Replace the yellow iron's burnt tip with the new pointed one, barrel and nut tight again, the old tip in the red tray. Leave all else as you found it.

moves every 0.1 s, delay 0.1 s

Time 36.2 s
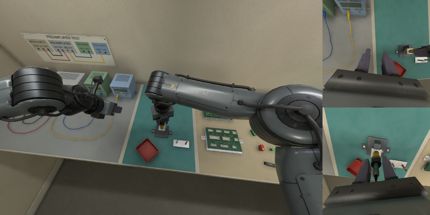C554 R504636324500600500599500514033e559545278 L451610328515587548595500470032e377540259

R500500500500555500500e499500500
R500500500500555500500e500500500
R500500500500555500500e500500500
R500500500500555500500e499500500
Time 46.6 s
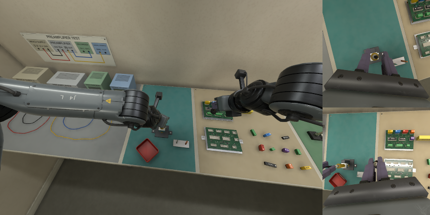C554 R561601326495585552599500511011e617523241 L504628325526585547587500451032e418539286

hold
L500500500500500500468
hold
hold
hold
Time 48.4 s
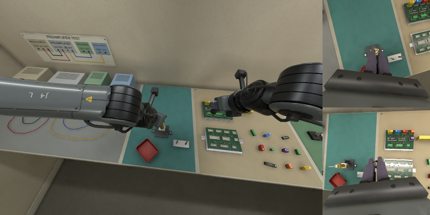C554 R561601326495585552599500511011e617523241 L501616321526584547587500451008e413533281

L476526467e487507498
L477528468498499501500
L480531471497499502500
L484538477495499503500
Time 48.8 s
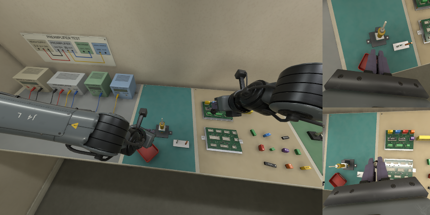C554 R561601326495585552599500511011e617523241 L490628304525585547588500453008e407537281

L488541482493499504500
L493536489493500504500
L497527495495500503500e506513507
L499514499497500501500
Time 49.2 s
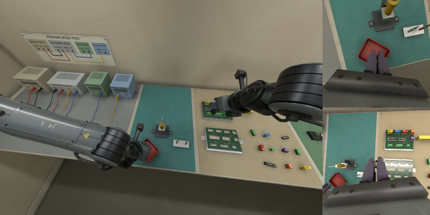C554 R561601326495585552599500511011e617523241 L485643296520589540589500454008e408546285

L500504500
hold
hold
L499507499496500502500
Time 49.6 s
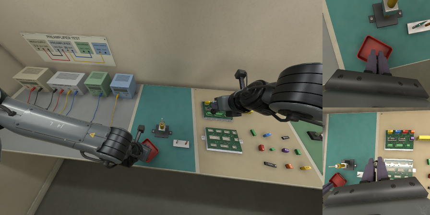C554 R561601326495585552599500511011e617523241 L484648296519591537589500454008e408548285

L498516498492500504500
L499520498490500505500
L499520498490500506500
L498519498490500506500
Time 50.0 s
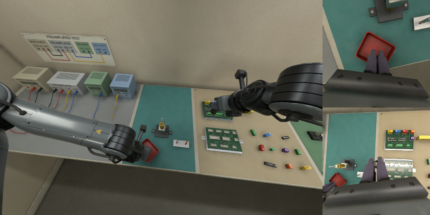C554 R561601326495585552599500511011e617523241 L484653295516594530589500454008e411550287

L498517498491500504524
L498510498495500502500
L499503499
hold
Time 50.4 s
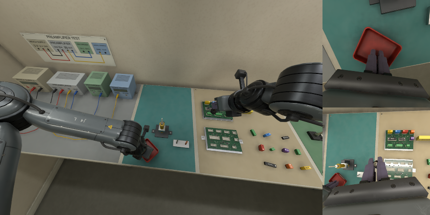C554 R561601326495585552599500511011e617523241 L483661295509598516589500454008e414554289

hold
hold
hold
hold
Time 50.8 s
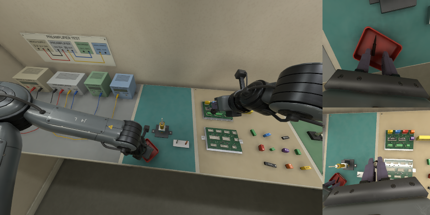C554 R561601326495585552599500511011e617523241 L483661294508598516589500454032e414554289

hold
hold
L500487500
L502473501e499480495
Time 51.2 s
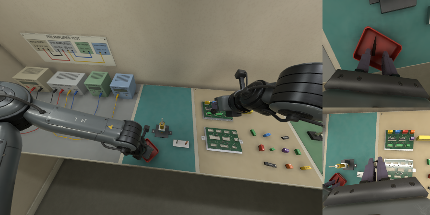C554 R561601326495585552599500511011e617523241 L483661294508598516589500454032e414554289

L511464504502501499500e503473494
L523462507505504497500
L538470511508506495500
L548481515510507493500
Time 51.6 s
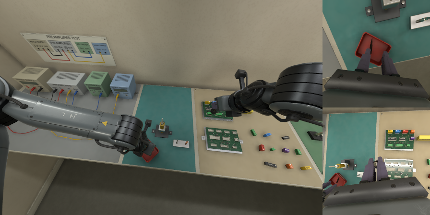C554 R561601326495585552599500511011e617523241 L488647296511597519587500451032e415544287

L553487516511508492500
L553488516512509492500e529499505
L553490516512509492500e530500504
L550496516511508492500e526507505
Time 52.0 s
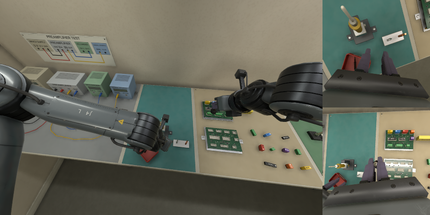C554 R561601326495585552599500511011e617523241 L510640303524591533581499441032e428543289

L534509511507505494500e519513505
L516518505503503497500e511515505
L504514501
hold
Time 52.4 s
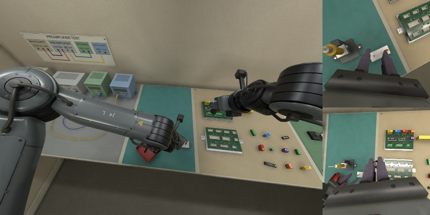C554 R561601326495585552599500511011e617523241 L525641308534585540576500435032e437547291

L500501500
hold
L500502500501500500500
L500510500
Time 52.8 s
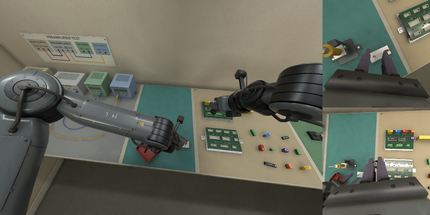C554 R561601326495585552599500511011e617523241 L526644308535585540575500434032e437549291

L500519500500500500500
L500524500
L500525500
L499524500
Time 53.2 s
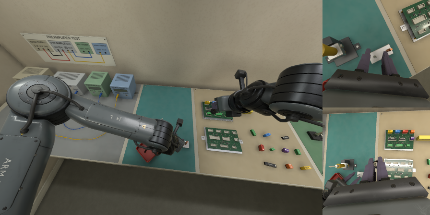C554 R561601326495585552599500511011e617523241 L526649308535585540575500434032e438553293

L500520500
L500512500
hold
hold
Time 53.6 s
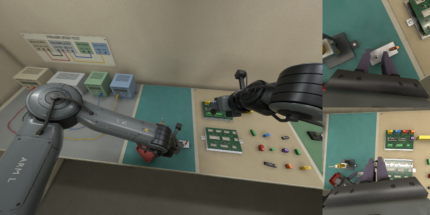C554 R561601326495585552599500511011e617523241 L526659308535585540575500434032e439559294

L500500500500500500468
L500500500
hold
hold
hold
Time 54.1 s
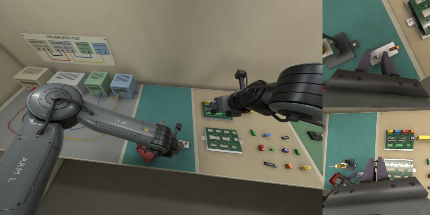C554 R561601326495585552599500511011e617523241 L526659308535585540575500434024e439560294

hold
hold
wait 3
L500491500
L500481500
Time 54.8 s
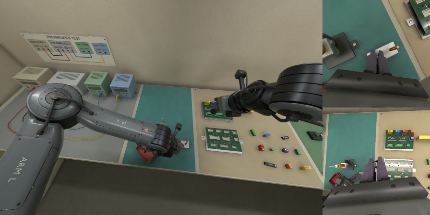C554 R561601326495585552599500511011e617523241 L526659308535585540575500434008e439560294

L500472500e497478496
L500465501
L498457502500499500500
L494452505500498500500
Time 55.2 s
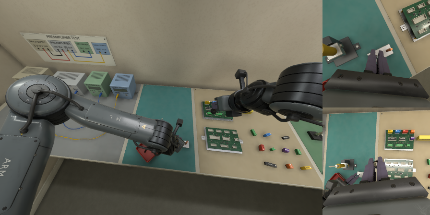C554 R561601326495585552599500511011e617523241 L526647308535584540575500434008e437551292

L485453512500496500500
L478458519500494500500e476474489
L472463524500492500500e474478488
L469468527500491500500e473483488
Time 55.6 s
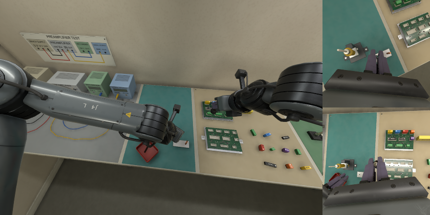C554 R561601326495585552599500511011e617523241 L519627313533584543579500439008e429539288

L470475526500491500500
L473481523500492500500
L483497515500495500500
L492511507
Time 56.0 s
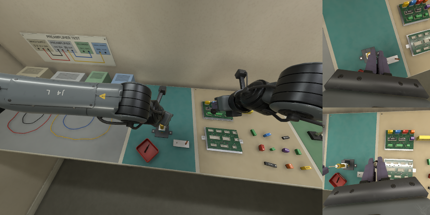C554 R561601326495585552599500511011e617523241 L506616324527584546586500449008e418534283

L498512502
hold
hold
hold
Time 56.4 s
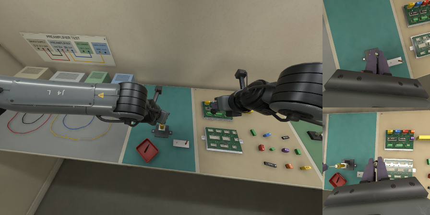C554 R561601326495585552599500511011e617523241 L504619326526584547587500451008e417536284

hold
L501502499
L501503499
L500505500
L500505500
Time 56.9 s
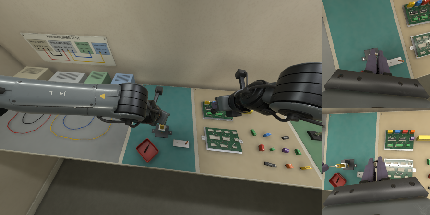C554 R561601326495585552599500511011e617523241 L505620325526584547587500451008e417536284

L500505500
L500506500
L500506500
L500506500
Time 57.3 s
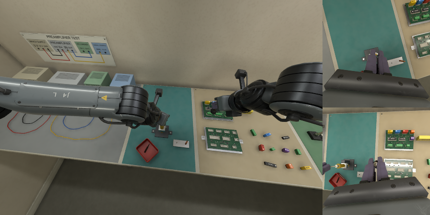C554 R561601326495585552599500511011e617523241 L505622325526584547587500451008e417537285

L500506500
L500506500
L500505500
L500505500
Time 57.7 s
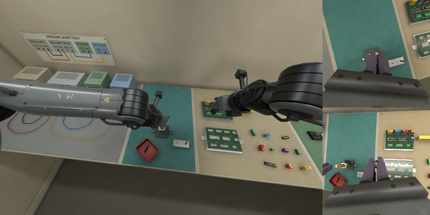C554 R561601326495585552599500511011e617523241 L504625325526584547587500451008e418539285

L500505500
L500505500
L500506500
L500506500
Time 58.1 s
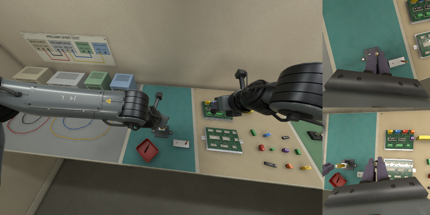C554 R561601326495585552599500511011e617523241 L504627325526584547587500451008e418540286

hold
hold
L500500500
hold
hold
hold
L500500500500500500524
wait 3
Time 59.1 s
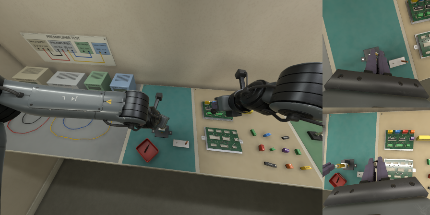C554 R561601326495585552599500511011e617523241 L505628325526584547587500451008e418541286

hold
hold
hold
hold
R483500500500497500500 L498489497
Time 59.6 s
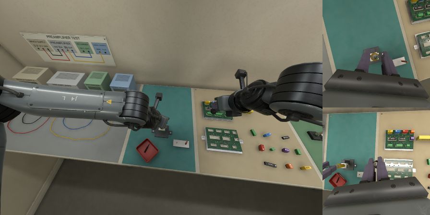C554 R561601326495585552599500511011e617523241 L504628325526584547587500451032e418541286

R466500500500494500500 L494477495500499500540
R454500500501493501500 L481471496499498501540
R449499500501492501500e473491518 L467473498499497501540
R446499499501492500500e469490519 L455481502499495500540
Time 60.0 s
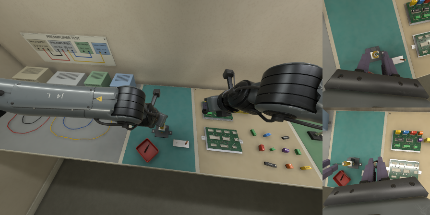C554 R548601326491585552598500518011e611522246 L501620324525585547588500452032e414537283

R446499499501492500500e469493519 L448489504499494500540
R447500499501491501500e469496518 L446493505499494501540
R448500499501491501500e468497517 L447493506499493501539
R449500500501492501500e467498516 L446494506499493501500
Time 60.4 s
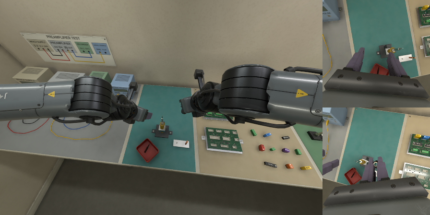C554 R525600325484584551595500530011e597518255 L479613325521585548591500460069e395536274

R452502500501492500500 L447493506499494501500
R466509499500494500500 L452494505499495501500
R481517500500497500500 L462496504499495500500e477507479
R492522500 L479498502
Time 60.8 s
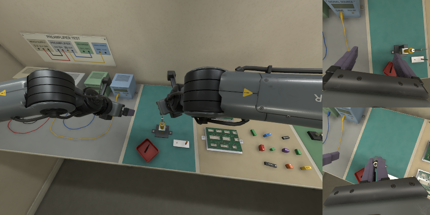C554 R505602325478584550591500541011e584519261 L456610327516586548595500468094e380540263

R498524500
R501519500
R501514500
R500511500
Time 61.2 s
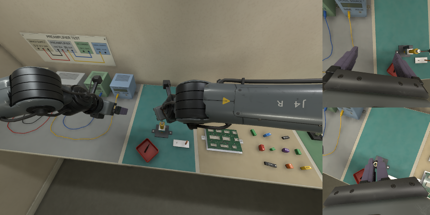C554 R503611325478584550591500541011e582523265 L451610328515586548596500471094e377541259

R500511500
R501510500
R501510500
R500506500
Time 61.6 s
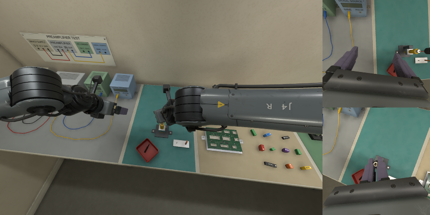C554 R503616325477584550591500541011e581526267 L451610328515586548596500471094e377541259

R500502500
hold
hold
R500507500e498501501
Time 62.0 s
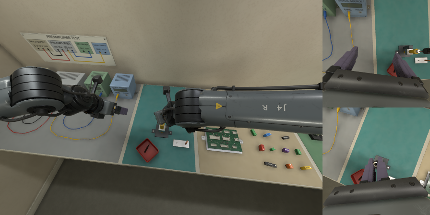C554 R503618325478584550591500541011e581526268 L451610328515586548596500471094e377541259

R500515500e497505504
R499518500e498509506
R500518500e499509506
R500516500e499508505
